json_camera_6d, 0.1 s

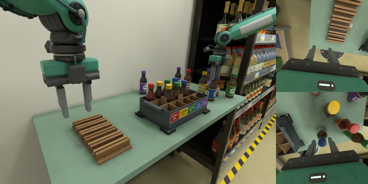R 435 -85 856, -2 94 35, 82 -18 54, 44. L -150 42 373, -1 94 35, 78 -21 59, 44. Base. Camera 353, 2 -94 -35
{"right": {"position": [0.435, -0.085, 0.856], "rotation": [-0.567, -0.299, 0.768, 0.824, -0.183, 0.537], "gripper": 0.044}, "left": {"position": [-0.150, 0.042, 0.373], "rotation": [-0.624, -0.278, 0.730, 0.781, -0.205, 0.590], "gripper": 0.044}, "base": [0.000, 0.000, 0.000]}

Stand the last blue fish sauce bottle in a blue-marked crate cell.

{"right": {"position": [0.435, -0.085, 0.856], "rotation": [-0.567, -0.299, 0.768, 0.824, -0.183, 0.537], "gripper": 0.017}, "left": {"position": [-0.150, 0.042, 0.373], "rotation": [-0.624, -0.278, 0.730, 0.781, -0.206, 0.590], "gripper": 0.044}, "base": [0.000, 0.000, 0.000]}
